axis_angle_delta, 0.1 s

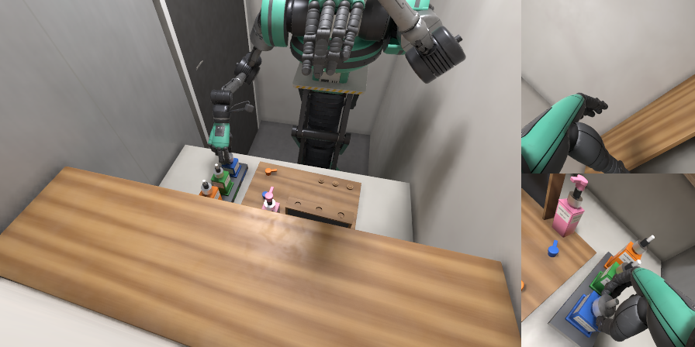R 390 -318 119, 0 0 -100, 99 12 0, 29, tips 14 25 124, 24 69 125, 7 69 125, -10 40 59, -21 40 53. L 582 2 625, 50 0 -87, -87 0 -50, 96, tips 15 12 123, 21 -106 124, 4 -106 125, -13 -107 122, -28 -104 102. Base. Camera 980 46 855, -57 -23 -78, -28 96 -8

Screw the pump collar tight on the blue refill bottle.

right position: 0.0 0.1 0.0; rotation: 0.00 0.00 -1.00 27.0; gripper: 1.4; thumb: 0.2 0.6 -0.1; index: -0.1 -0.4 -0.1; middle: 0.0 -0.3 -0.1; ring: 0.0 0.1 -0.2; little: 0.0 0.1 -0.2
left position: 0.0 0.0 0.0
